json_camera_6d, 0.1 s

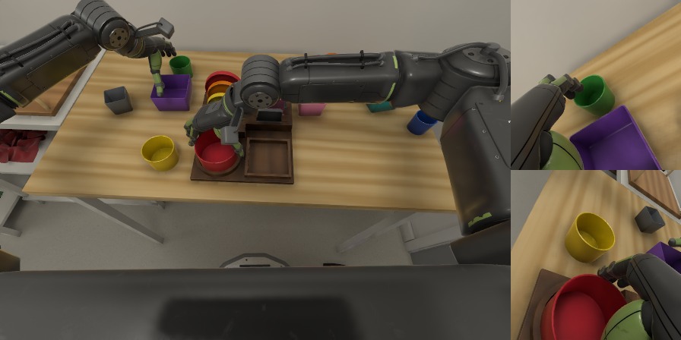R -97 -56 535, -1 52 85, -95 -26 15, 96, tips 15 -17 121, 21 109 123, 4 111 123, -12 111 119, -28 108 99. L -242 -263 621, 9 48 87, 1 88 -48, 96, tips 14 36 106, 21 -130 107, 4 -130 108, -12 -129 105, -31 -124 84. Base. Head -1 61. Camera 506, 0 -49 -87
{"right": {"position": [-0.097, -0.056, 0.535], "rotation": [-0.303, 0.814, -0.496, -0.953, -0.262, 0.151], "gripper": 0.096, "thumb": [0.015, -0.017, 0.121], "index": [0.021, 0.109, 0.123], "middle": [0.004, 0.111, 0.123], "ring": [-0.012, 0.111, 0.119], "little": [-0.028, 0.108, 0.099]}, "left": {"position": [-0.242, -0.263, 0.621], "rotation": [0.996, -0.049, -0.077, 0.006, 0.878, -0.479], "gripper": 0.096, "thumb": [0.014, 0.036, 0.106], "index": [0.021, -0.130, 0.107], "middle": [0.004, -0.130, 0.108], "ring": [-0.012, -0.129, 0.105], "little": [-0.031, -0.124, 0.084]}, "base": [0.000, 0.000, 0.000], "head": [-0.013, 1.061]}

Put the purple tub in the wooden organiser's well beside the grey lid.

{"right": {"position": [-0.096, -0.056, 0.535], "rotation": [-0.303, 0.814, -0.496, -0.953, -0.262, 0.151], "gripper": 0.096, "thumb": [0.015, -0.017, 0.121], "index": [0.021, 0.112, 0.121], "middle": [0.004, 0.111, 0.123], "ring": [-0.012, 0.112, 0.119], "little": [-0.028, 0.108, 0.100]}, "left": {"position": [-0.242, -0.259, 0.628], "rotation": [0.996, -0.049, -0.076, 0.007, 0.878, -0.479], "gripper": 0.096, "thumb": [0.015, 0.024, 0.116], "index": [0.021, -0.116, 0.118], "middle": [0.004, -0.117, 0.119], "ring": [-0.013, -0.118, 0.115], "little": [-0.028, -0.114, 0.095]}, "base": [0.000, 0.000, 0.000], "head": [-0.011, 1.060]}
